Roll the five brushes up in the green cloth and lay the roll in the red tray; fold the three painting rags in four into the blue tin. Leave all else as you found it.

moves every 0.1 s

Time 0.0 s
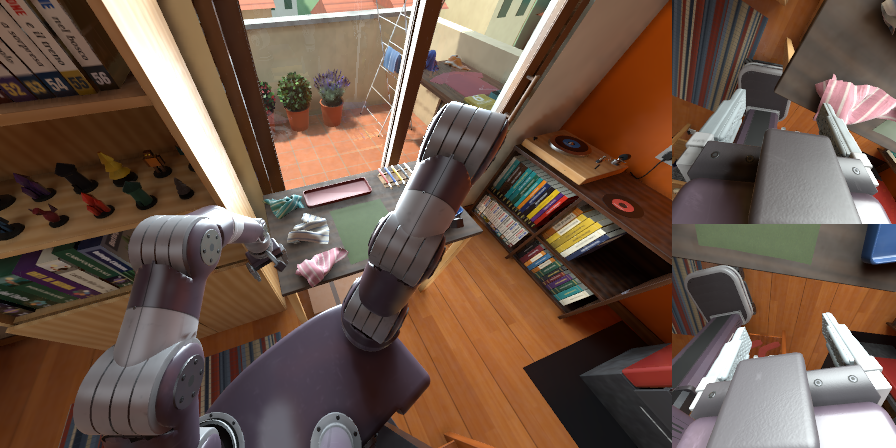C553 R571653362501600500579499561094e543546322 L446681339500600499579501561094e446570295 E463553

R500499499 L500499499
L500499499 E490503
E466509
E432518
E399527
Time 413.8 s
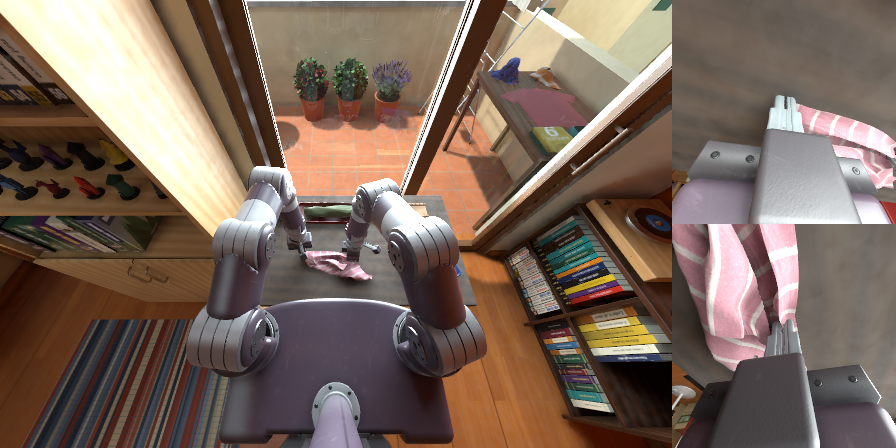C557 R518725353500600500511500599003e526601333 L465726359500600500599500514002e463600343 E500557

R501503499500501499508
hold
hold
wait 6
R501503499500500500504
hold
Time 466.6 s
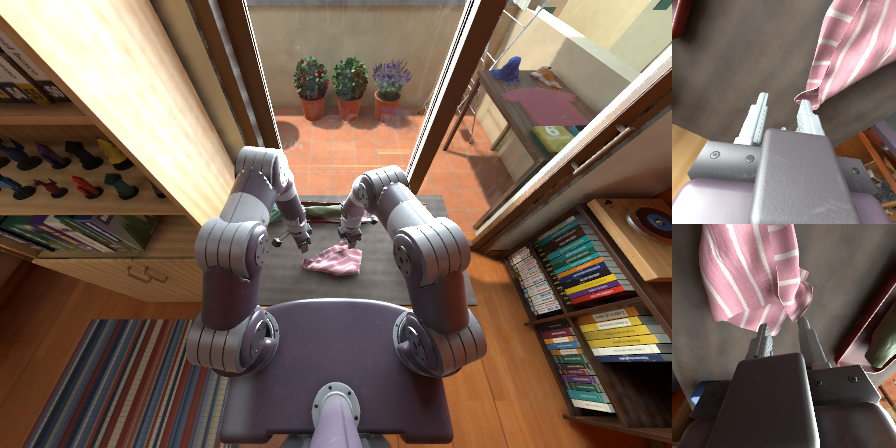C557 R514708364500600500459500591036e526591331 L468707355499600501548501412040e466582336 E500557

R496503501500492500500 L515505486499505499500
L510504489499504499500
L505502493500502500500
L503500497
R500499499
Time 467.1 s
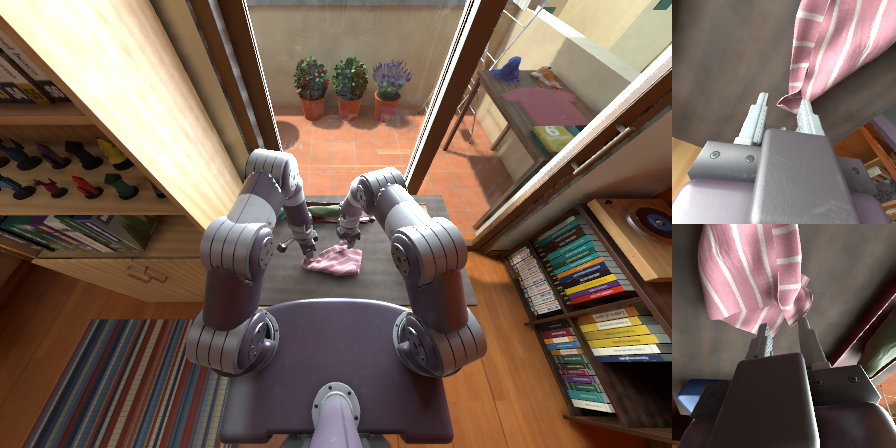C557 R513709364500600500453500588036e525592331 L472709351500600500543500410040e470583335 E500557

hold
hold
hold
hold
L499499499
hold
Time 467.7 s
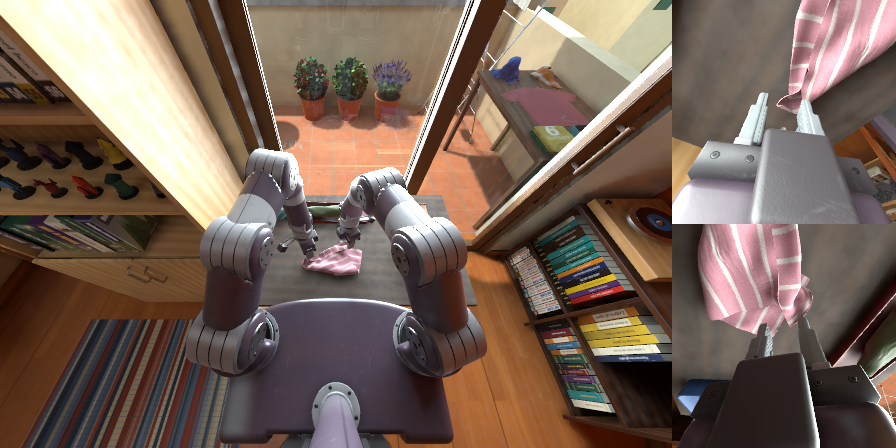C557 R513709364500600500453500588036e525592331 L472708351500600500543500410040e470583335 E500557

hold
hold
R500500499500499500494 L499500499500493500493
R500501499500498500500 L498501498500486500500
R500502499500498500500 L497502497500482500500
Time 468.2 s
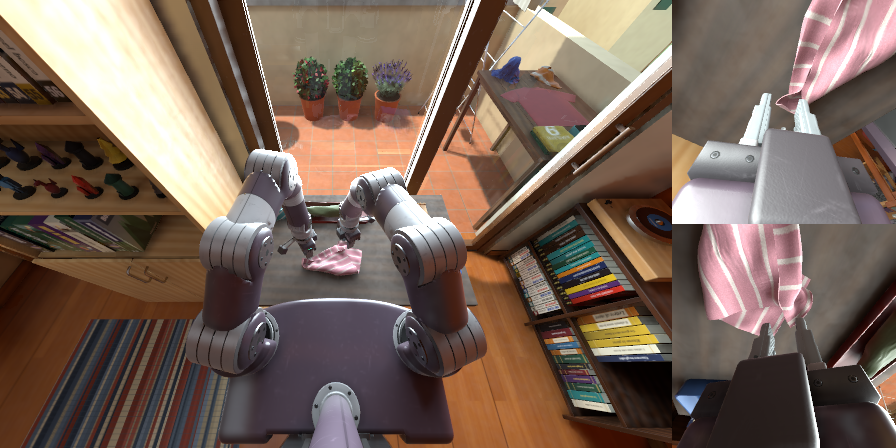C557 R513710364500600500451500587030e525592331 L472709351500600500555500416033e469583335 E500557

R500502499500498500500 L496502497500482500497
R500502499500498500500 L496502497500482500500
R500502499500498500500 L497501497500482500500
R500502499501498500500 L497501497500482500500
R501501499501498500500 L497502498500482500500
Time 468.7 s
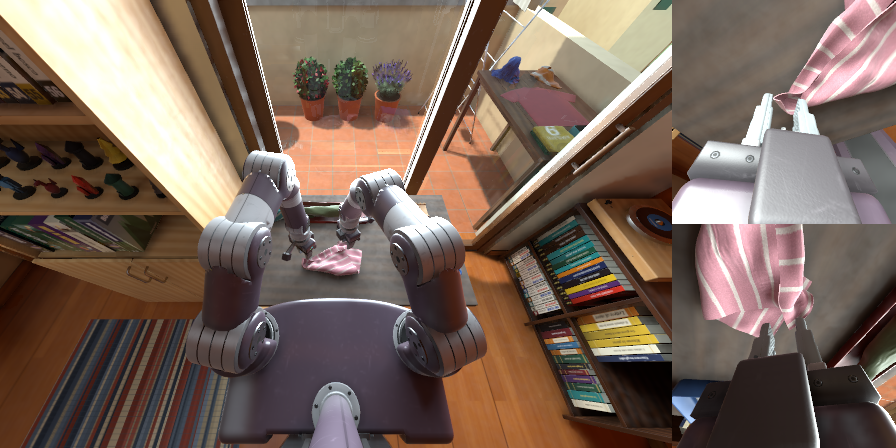C557 R513711364500600500448500586030e525593332 L470710350499600500579500439030e468584335 E500557

R501501499500497500500 L497502498500482500500
R500502499 L497501497500483500500
R500502499500498500500 L497501497501483500500
R500501499500498500500 L496502497501482500500
R500501499500498500500 L496502498500482500500
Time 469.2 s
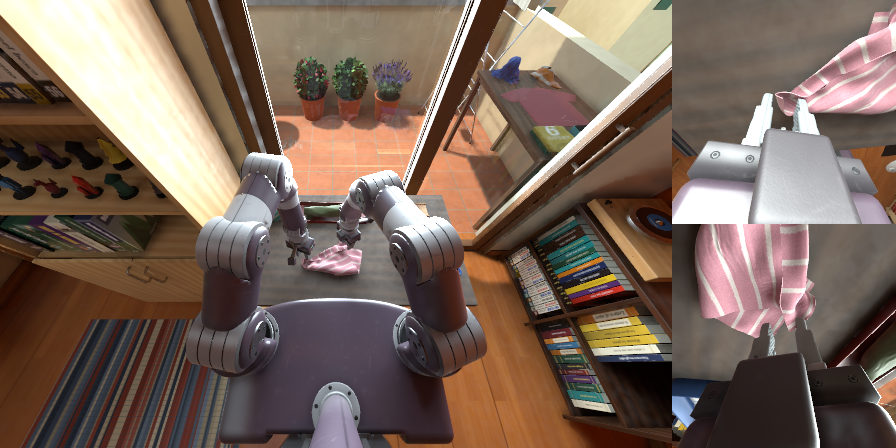C557 R513713364500600500445501583030e525594332 L468712349500600500595500467030e467585336 E500557

R500502500500498500500 L497501497500483500500
R500502500500498500500 L497501497500484500500
R501501499501498500500 L498501497500486500500
L498501498500490500500
R500500499 L499500498500494500500
